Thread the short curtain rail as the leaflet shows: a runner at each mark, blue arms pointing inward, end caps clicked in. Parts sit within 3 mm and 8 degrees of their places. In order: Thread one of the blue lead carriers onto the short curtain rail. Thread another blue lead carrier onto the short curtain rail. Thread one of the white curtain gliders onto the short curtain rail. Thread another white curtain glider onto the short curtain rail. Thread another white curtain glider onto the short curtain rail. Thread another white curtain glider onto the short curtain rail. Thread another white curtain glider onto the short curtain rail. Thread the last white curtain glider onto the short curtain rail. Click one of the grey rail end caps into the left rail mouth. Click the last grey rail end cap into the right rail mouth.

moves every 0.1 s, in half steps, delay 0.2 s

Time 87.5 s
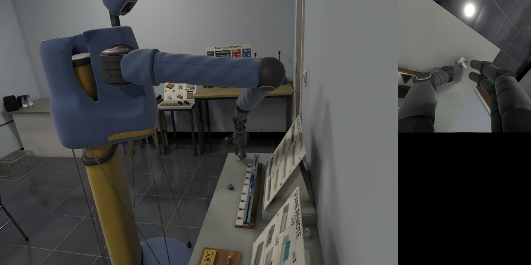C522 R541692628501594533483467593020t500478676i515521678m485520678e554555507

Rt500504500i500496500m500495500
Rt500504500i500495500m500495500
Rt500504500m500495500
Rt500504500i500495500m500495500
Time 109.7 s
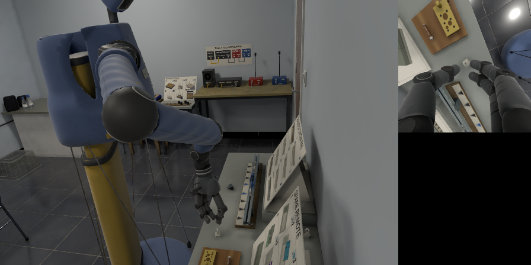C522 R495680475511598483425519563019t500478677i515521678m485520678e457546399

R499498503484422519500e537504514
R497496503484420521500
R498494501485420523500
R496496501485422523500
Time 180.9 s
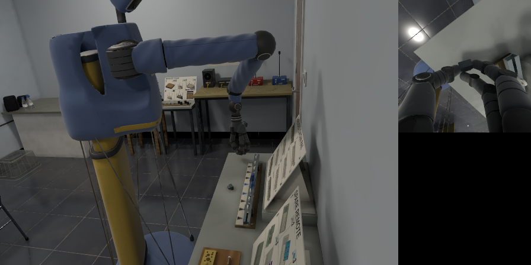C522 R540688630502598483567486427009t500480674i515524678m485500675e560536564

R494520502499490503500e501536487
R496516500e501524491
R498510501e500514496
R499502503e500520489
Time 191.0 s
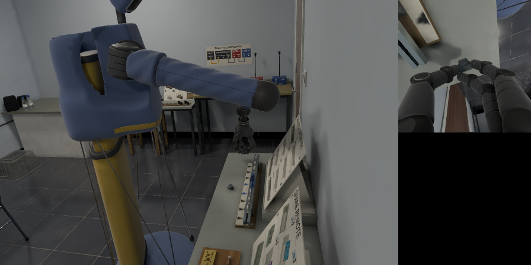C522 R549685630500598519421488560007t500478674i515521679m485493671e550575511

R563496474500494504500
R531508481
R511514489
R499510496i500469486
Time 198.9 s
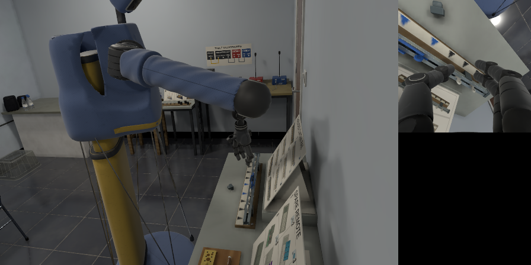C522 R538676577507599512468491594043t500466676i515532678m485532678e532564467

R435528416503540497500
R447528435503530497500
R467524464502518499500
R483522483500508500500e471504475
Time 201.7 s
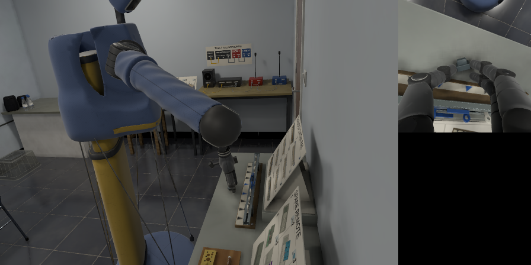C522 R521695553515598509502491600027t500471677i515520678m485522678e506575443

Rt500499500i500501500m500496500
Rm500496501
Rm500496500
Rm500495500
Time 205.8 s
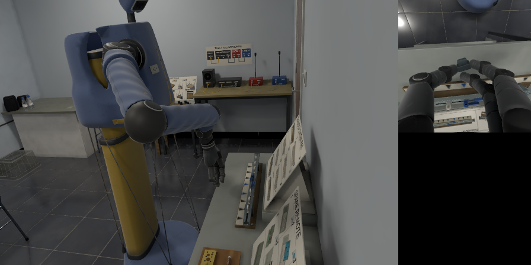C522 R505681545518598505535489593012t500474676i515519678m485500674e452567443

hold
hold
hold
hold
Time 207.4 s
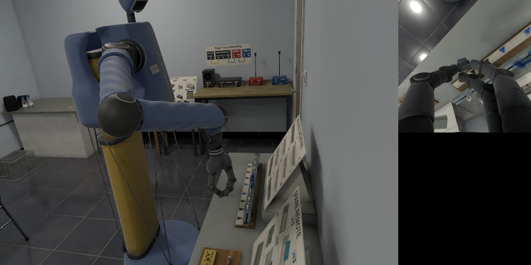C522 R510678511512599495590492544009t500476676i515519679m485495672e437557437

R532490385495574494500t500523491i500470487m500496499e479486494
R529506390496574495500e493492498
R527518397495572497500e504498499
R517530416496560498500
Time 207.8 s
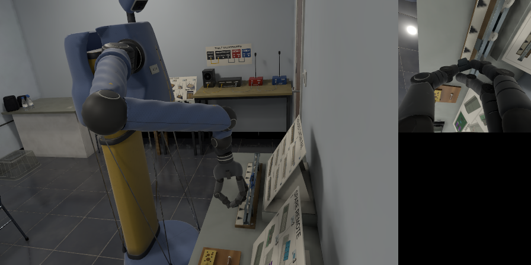C522 R518675486511598486599488490006t500477675i515520679m485491670e430554435

R514536440496546498500
R508534469496528498500
R505526493497512500500
R501512504
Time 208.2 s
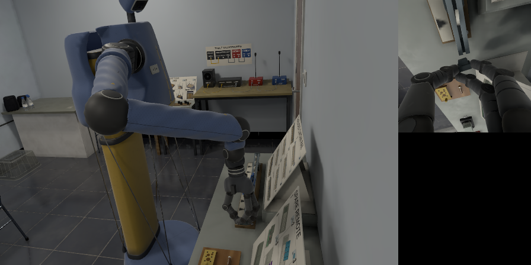C522 R522681468504598481584486448005t500477676i515520679m485490670e432555436

R500502506499500498500t500517494i500473488m500502501
Rt500514495i500475489m500504502
Rm500503502
Rm500502501
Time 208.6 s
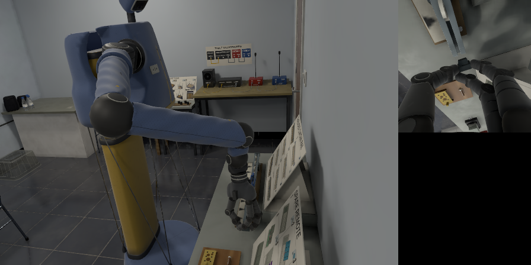C522 R523685466503598480581486443006t500477676i515520679m485490670e434557437

R501498510t500512496i500477491m500503502
R502498517503502500500t500507498i500481493m500506503
R501498520
R503498516t500509497
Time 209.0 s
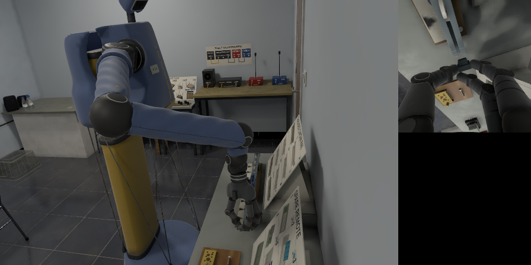C522 R523685467504598480581485443008t500476676i515520679m485493672e434557437

R502498511m500501500
hold
R498496504
R498494504
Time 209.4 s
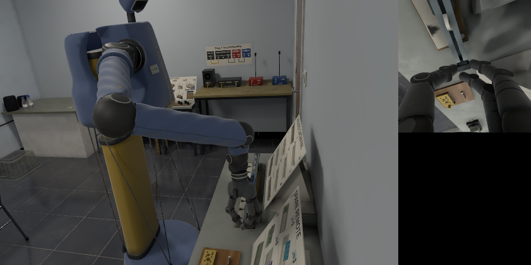C522 R524686470503598481581486443012t500474677i515519679m485498674e436558437

R498494507
R499496508t500512496m500499500
R501498513t500514495i500479491m500497499
R501498513t500517494i500477490m500495498
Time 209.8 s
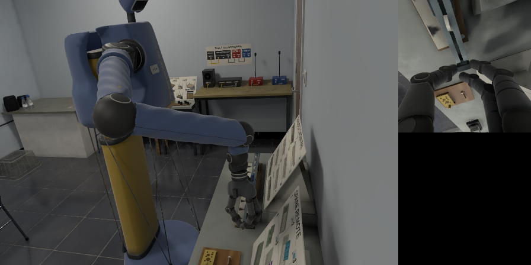C522 R524685470504598481581486443011t500475677i515519679m485498674e436558437

Rt500511496i500481492m500499500
R498496504t500509497i500482493m500503501
hold
Rt500511496i500481492m500502500
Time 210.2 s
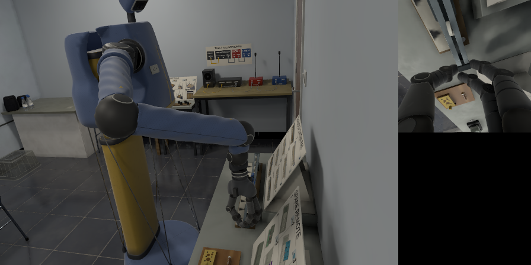C522 R524686472503598481581486443009t500475676i515519679m485494673e437558437

Rt500515494i500478490m500497498
R500496506t500518493i500476489m500494497
R501496507t500520492i500474488m500493497
R502494511t500517494i500475490m500497499
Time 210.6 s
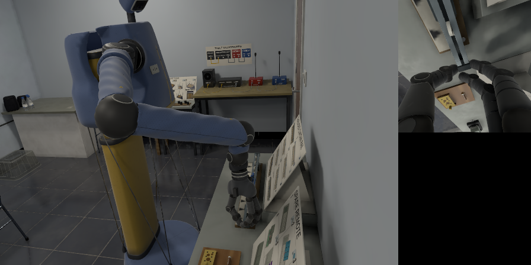C522 R524686472503598481581486443010t500475676i515519679m485496673e437558437

R502494514t500519493i500473488m500498499
R503494519t500522491i500470486m500497498
R503492521t500523490i500468485m500495497
R503492524i500466484m500494497
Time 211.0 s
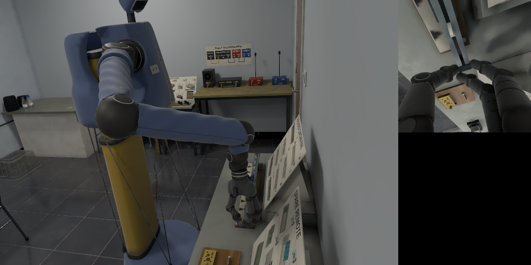C522 R524686472503598481581486442007t500477676i515520679m485492671e437558438

R504492526t500525488i500471488m500495497
hold
hold
hold
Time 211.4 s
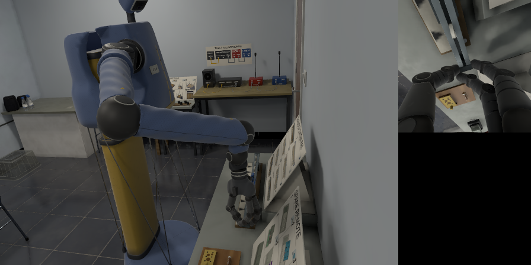C522 R524686473503598480580486442006t500479676i515523680m485493671e438559438

hold
R505494514
R502494509
R501496504
R501496502
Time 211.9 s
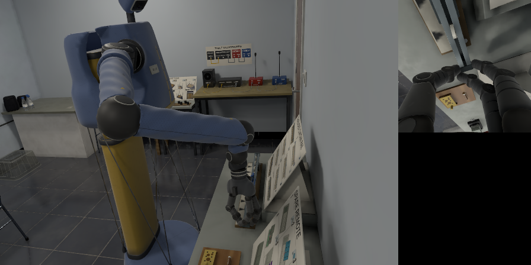C522 R524686473503598480580486442006t500480675i515523680m485493671e438559438

R500496500
R499496496
hold
hold
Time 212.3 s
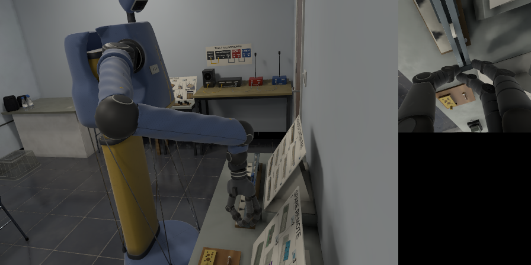C522 R524686473504598481581486443005t500480675i515523680m485492671e437559438

R501496502
R501496504t500518492i500476492m500496498
R501496504t500506498i500492498m500499500
Rt500499500i500501500m500501500
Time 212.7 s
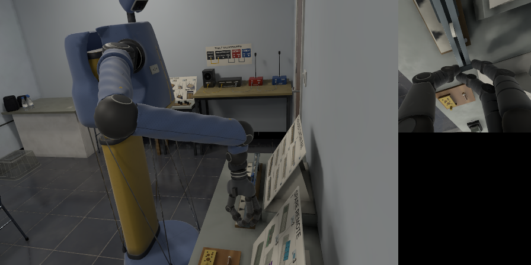C522 R524686473504598481581486443005t500480675i515523680m485491671e436559437

Rt500498500i500502500m500502500
Rt500497500i500503500m500504500
Rt500496500i500504500m500505501
Rt500487500i500510498m500528505
Ri500506498m500540506
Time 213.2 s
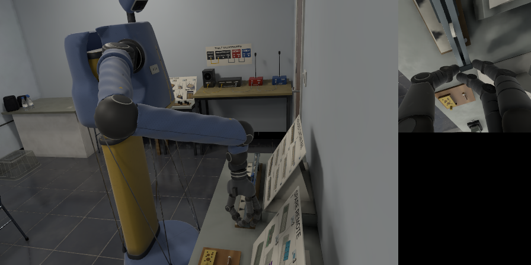C522 R524686473504598481581486443010t500476676i515526680m485492670e437559437

Rt500494500i500502498m500536505
Rt500502501m500517503
R497494503t500502501i500501500m500505502
R498484504i500501500m500500501e503492500
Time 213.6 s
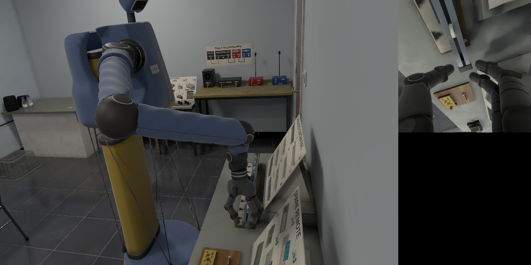C522 R524686473503598481581486443042t500465676i515532678m485527676e437559437

R500472503t500499500e500482497
R500460503e495484497
R497456503
R498464501
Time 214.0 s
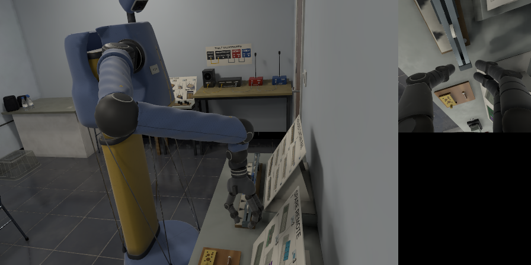C522 R524683473504598481581486443043t500467677i515532678m485532678e437557437

R500476500
R500488503
hold
hold
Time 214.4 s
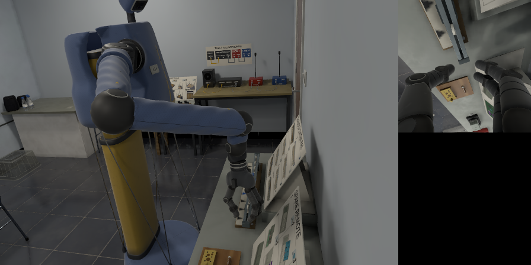C522 R524676473504598481581486443043t500466677i515532678m485532678e435554437

R495480504t500492500i500508500m500508500
R488458505t500483500i500517500m500517500
R465430512t500476500i500524500m500524500
R446414518t500481500i500519500m500520500
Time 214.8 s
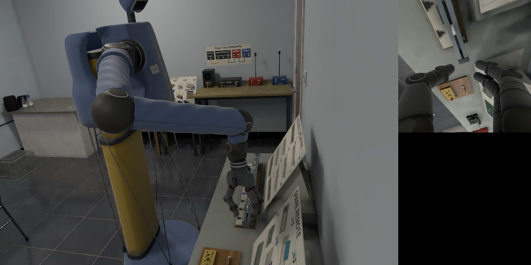C522 R524675473504598481581486443046t500465677i515534678m485533678e435554436

R445420516
R454440514e465470493
R461450513e471464494
R462450514e471458494
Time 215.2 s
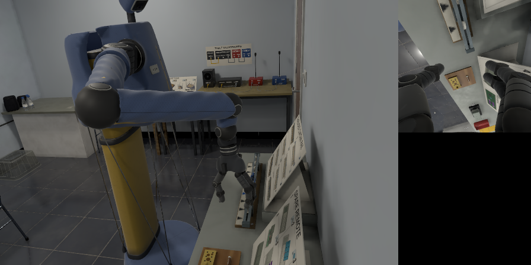C522 R515660475505598481581485443093t500441677i515557678m485557678e426548434

R457456514e470460497
R454468514e468470496
R467490511e480480499
R487510506e496494501
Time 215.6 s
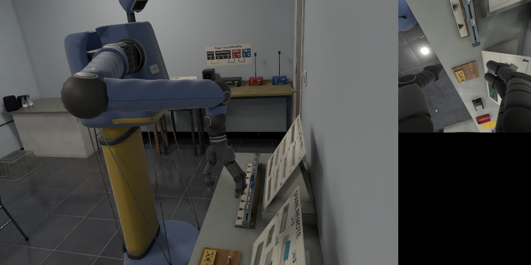C522 R506650477504598481581485443095t500440677i515558678m485559678e420540433

R497512503e500498500
hold
hold
hold
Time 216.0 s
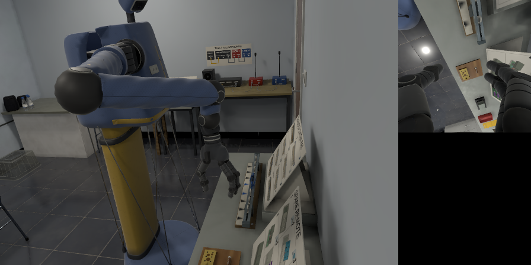C522 R502651478504598481581486443095t500440677i515558678m485559678e418537433

hold
hold
R500498503
hold
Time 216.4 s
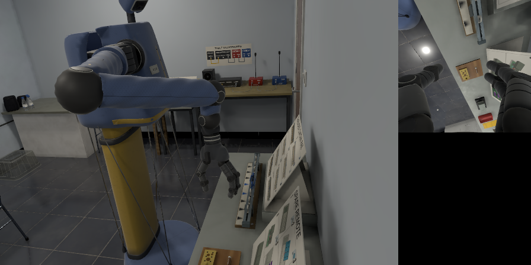C522 R502651478503598481581486443095t500440677i515558678m485559678e418537433

hold
hold
hold
hold
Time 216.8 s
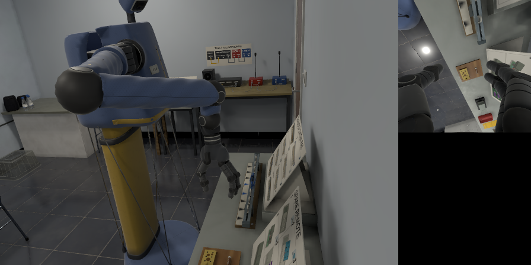C522 R502651478503598481581486443095t500440677i515558678m485559678e418537433

hold
hold
hold
hold
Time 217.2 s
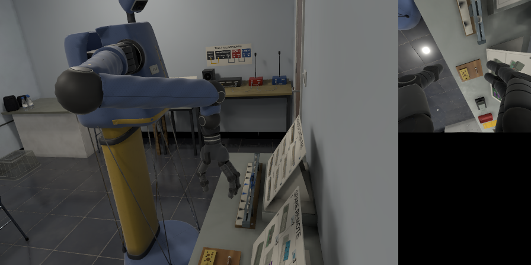C522 R502651478503598481581486443095t500440677i515558678m485559678e418537433

hold
hold
hold
hold
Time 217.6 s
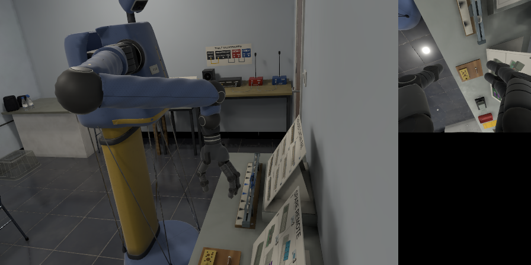C522 R502651478503598481581486443095t500440677i515558678m485559678e418537433

done
